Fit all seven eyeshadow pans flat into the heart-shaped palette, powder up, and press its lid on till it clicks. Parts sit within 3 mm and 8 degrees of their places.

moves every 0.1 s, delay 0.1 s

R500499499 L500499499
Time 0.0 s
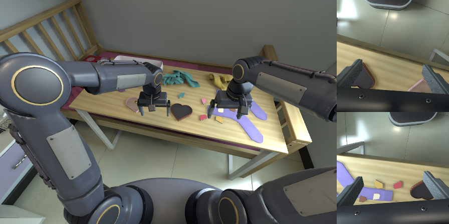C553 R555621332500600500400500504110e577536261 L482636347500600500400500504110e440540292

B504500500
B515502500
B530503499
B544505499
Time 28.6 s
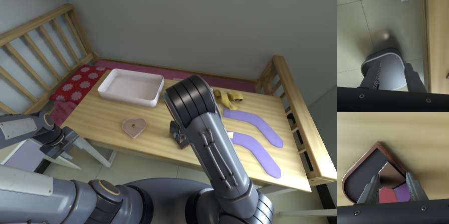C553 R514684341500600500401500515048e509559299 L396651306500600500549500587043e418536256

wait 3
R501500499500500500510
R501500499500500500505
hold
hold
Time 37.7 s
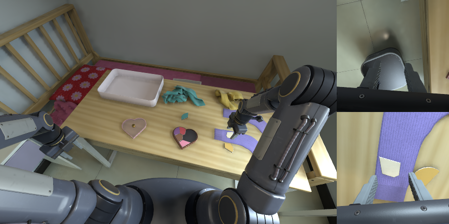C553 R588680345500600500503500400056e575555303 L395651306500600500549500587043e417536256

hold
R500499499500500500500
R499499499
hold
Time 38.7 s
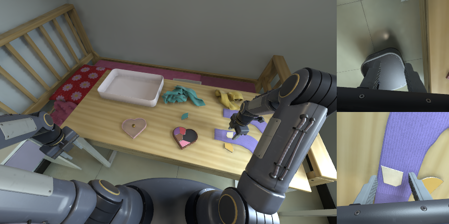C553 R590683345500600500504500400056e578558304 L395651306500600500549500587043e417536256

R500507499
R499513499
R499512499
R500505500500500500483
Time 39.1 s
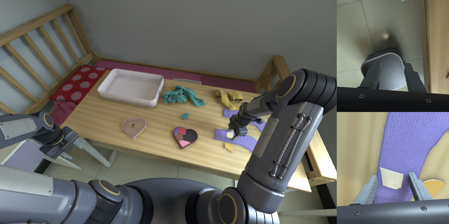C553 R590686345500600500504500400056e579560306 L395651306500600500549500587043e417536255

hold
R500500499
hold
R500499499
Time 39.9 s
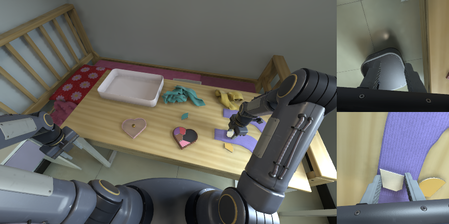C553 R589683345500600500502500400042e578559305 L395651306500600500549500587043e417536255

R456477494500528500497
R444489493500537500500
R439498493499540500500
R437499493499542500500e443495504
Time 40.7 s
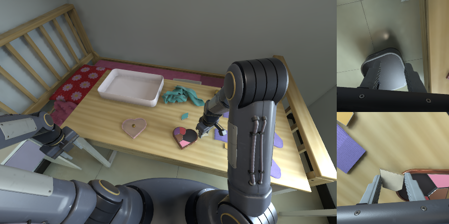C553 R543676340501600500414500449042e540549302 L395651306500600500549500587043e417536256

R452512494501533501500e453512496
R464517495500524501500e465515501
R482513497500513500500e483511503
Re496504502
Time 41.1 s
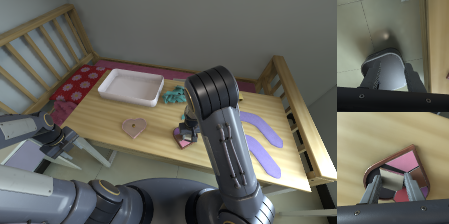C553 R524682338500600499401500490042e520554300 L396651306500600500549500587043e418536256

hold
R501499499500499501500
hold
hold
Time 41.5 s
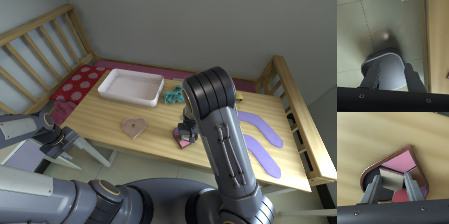C553 R524682338500600500400500491042e519555301 L396651306500600500549500587043e418536256

hold
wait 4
R501499500496501502500
R501499501492502504500
R501501502490502504500
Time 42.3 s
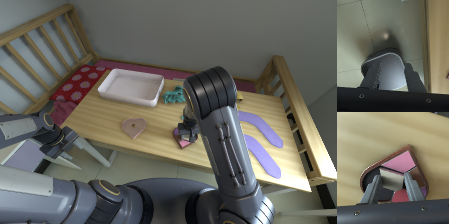C553 R524682339499600498400499491042e520555302 L396651306500600500549500587043e418536256

R501502501491502504500
R501501500494501503500
hold
R500500499
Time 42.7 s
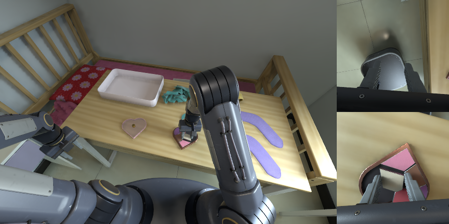C553 R524682339494599486400493494042e523558307 L396651306500600500549500587043e418536255

hold
hold
hold
R501500498503501497500
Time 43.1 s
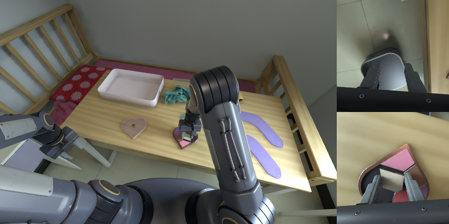C553 R524683339493599485400493494042e523558307 L396651306500600500549500587043e418536256

R501500497505501494500
R500500497504501495500
R501501499
R501503499
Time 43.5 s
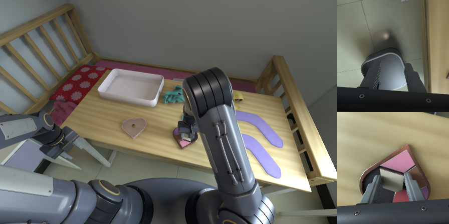C553 R524683339499600490400499495042e519557304 L396651306500600500549500587043e418536256

R501503499
R500502499
R499500498
hold
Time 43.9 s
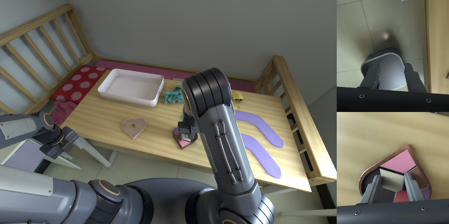C553 R524684339499600490400499495042e519558305 L396651306500600500549500587043e418536256

R500500499500501500500
hold
hold
R501500499500500500505
hold
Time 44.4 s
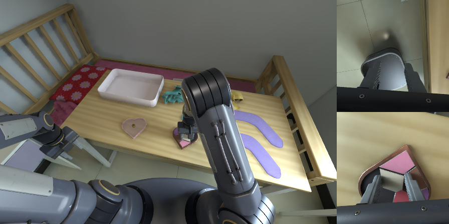C553 R523684338499599490400499496042e519558305 L396651306500600500549500587043e418536256

hold
hold
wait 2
R501496499
R501490499
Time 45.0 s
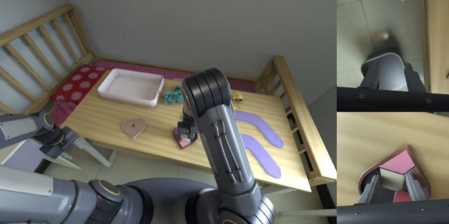C553 R524684338499599490400499496047e519558305 L396651306500600500549500587043e418536256

R501483507501505500500
R501479519502516499500
R502483537502529497503
R502491553503542496500e479524512
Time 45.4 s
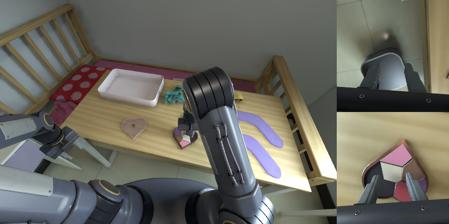C553 R524678342499600491400499506047e518556302 L396651306500600500549500587043e418536256

R503500562504549497500e479535521
R503505564505551498500e484542526
R503511557504546498500
R502517544503536499500
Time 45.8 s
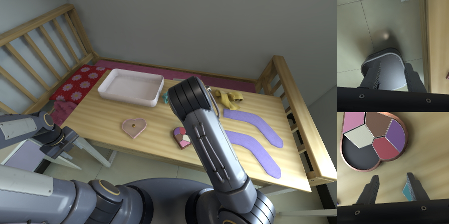C553 R525677367500600497426502567050e510569309 L396651306500600500549500587043e418536256

R502516527503523500500
R502509511
hold
hold
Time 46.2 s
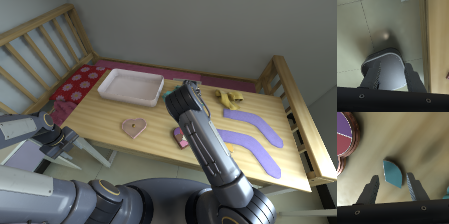C553 R525683380500600500455501589050e510581316 L396651306500600500549500587043e418536255

R501500499500500500500
hold
hold
R502508500
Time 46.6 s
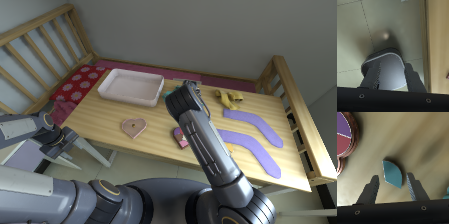C553 R525683380500600500455500589050e510581316 L396651306500600500549500587043e418536255

R502515500
R502514500
R501505500501500500482
R501501499
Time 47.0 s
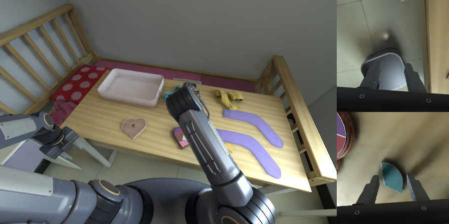C553 R525687380500600499455501589050e510584318 L396651306500600500549500587043e418536255

hold
hold
hold
hold
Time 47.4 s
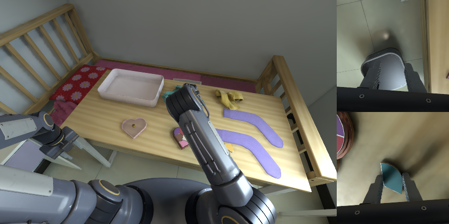C553 R525688380500600500455500589035e510584318 L396651306500600500549500587043e418536255

R501498499500500500496
R501494499
R501487499500498500500
R502476495500490500500
R503470490500479500500
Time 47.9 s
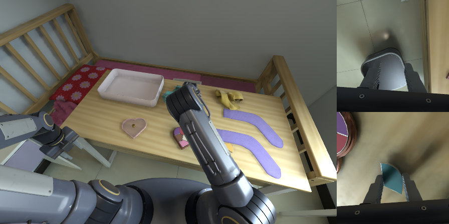C553 R526684380501600500453500588035e510582317 L396651306500600500549500587043e418536255

R504478485500465501500e507475490
R505489481499454500500e511477492
R506497480499451500500e515480494
R506499479500450500500
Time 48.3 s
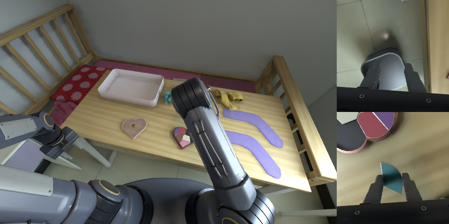C553 R527677375500600500419500558035e513572313 L396651306500600500549500587043e418536256

R506499478500449500500
R506499479500449500500
R506499480500449500500
R506500479500449500500
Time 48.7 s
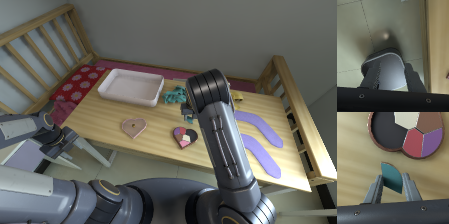C553 R529677366500600500401500489035e522563311 L396651306500600500549500587043e418536255

R506500479500450500500e520487495
R506499479500449500500
R506499480500450500500
R506499479500449500500
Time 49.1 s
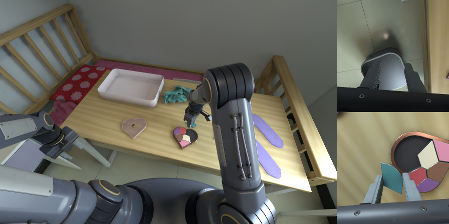C553 R531676357500600500442500418035e531557308 L396651306500600500549500587043e418536255

R506499479499450500500
R506500479500450500500
R506503479500450500500
R506506480500452500500e517498500
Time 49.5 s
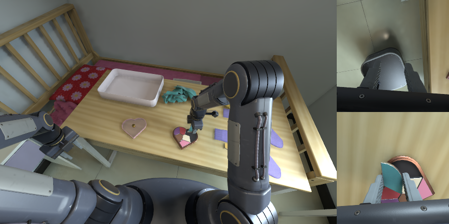C553 R534677348500600500513500401035e543553306 L395651306500600500549500587043e418536255

R505512483500460500500
R503517488500472500500
R502513493500484500500
hold
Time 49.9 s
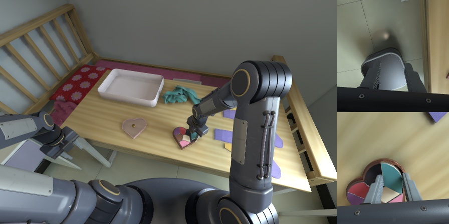C553 R535683342500600500562500421035e548554308 L395651306500600500549500587043e417536256

hold
hold
R499499498500501500500
R498500496
R499501497500501500500
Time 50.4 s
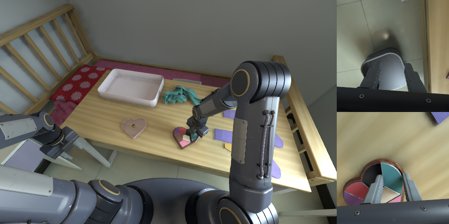C553 R535683342500600500563500422035e548555309 L395651306500600500549500587043e417536256

R500502498
R500505499
R501507499
hold
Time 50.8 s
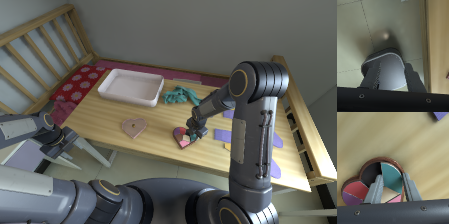C553 R534684341500600500562500422035e547555309 L395651306500600500549500587043e417536256

hold
hold
R501495499 L501499499
R501489499
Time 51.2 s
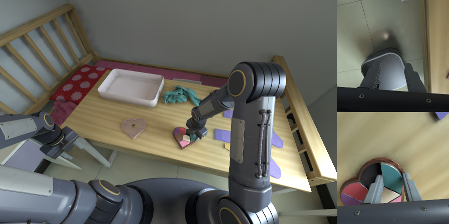C553 R534685341500600500562500422035e547556310 L396651306500600500549500587043e417536256

R500490499
hold
hold
hold
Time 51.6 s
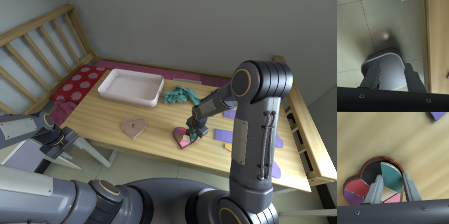C553 R534682341500600500562500422035e548554308 L396651306500600500549500587043e417536256

R501501500498499502500
R501503500497498504500
R501504500
R501503499
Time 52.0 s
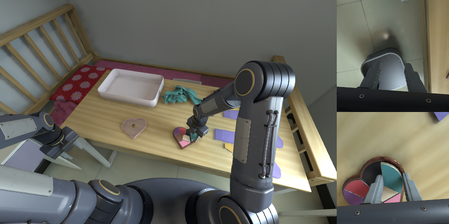C553 R534683341497600497563500423035e551555309 L395651306500600500549500587043e417536256

R500504499
R500506499
R501505499
hold
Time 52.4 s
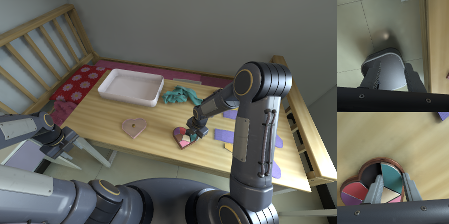C553 R534685341497600497563500423035e551557311 L396651306500600500549500587043e417536256

hold
R501495499
R501490499
R500490499
hold
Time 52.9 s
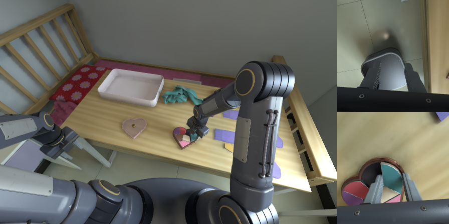C553 R535683341497600497563500423035e552555309 L396651306500600500549500587043e417536256

hold
hold
R501501500500500501500
R501503499499499501500
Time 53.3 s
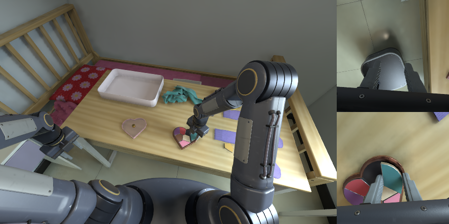C553 R534682341497600497564500423035e552555309 L395651306500600500549500587043e417536256

R500503499
R500503499
R501505499
R501506499
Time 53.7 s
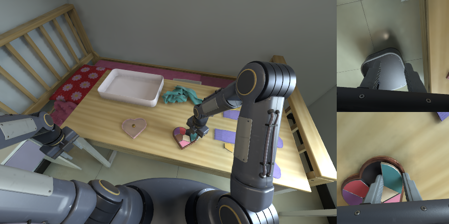C553 R534684341496600496564500423035e553556310 L396651306500600500549500587043e417536256

R501504500
hold
hold
hold
R501495499
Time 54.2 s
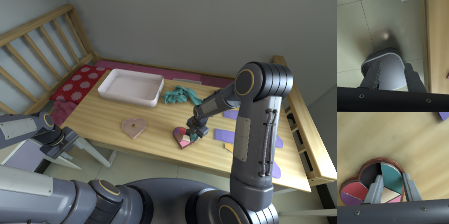C553 R534685342496600496564499423035e552557311 L396651306500600500549500587043e417536256

R501490499
R500491499
R500496499
hold
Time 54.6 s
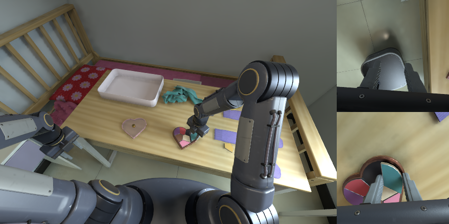C553 R534682341496600496564500423035e553555309 L395651306500600500549500587043e417536256

hold
R501501499
R501502499
R501503499
R500503499
R500505499
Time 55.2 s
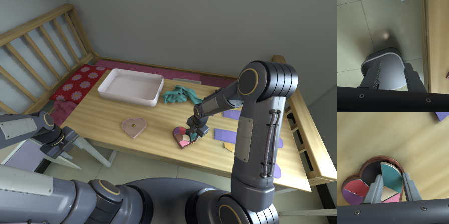C553 R534683341496600496564500423035e553556310 L395651306500600500549500587043e417536256

R500506500
R501504500
hold
hold
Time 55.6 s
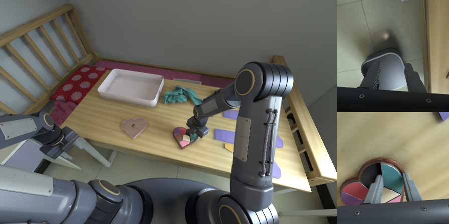C553 R534685341496600496564499423035e553557311 L396651306500600500549500587043e418536256

R501495499
R501490499
R500491499
R500496499
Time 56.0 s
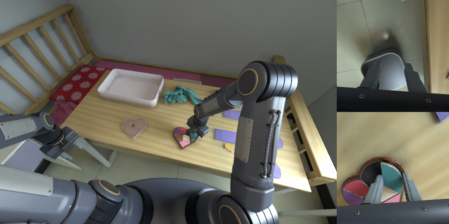C553 R534683341496600496564500423035e553556310 L395651306500600500549500587043e417536256

hold
hold
R499501499500501502500
R498503498499501504500
R499503498
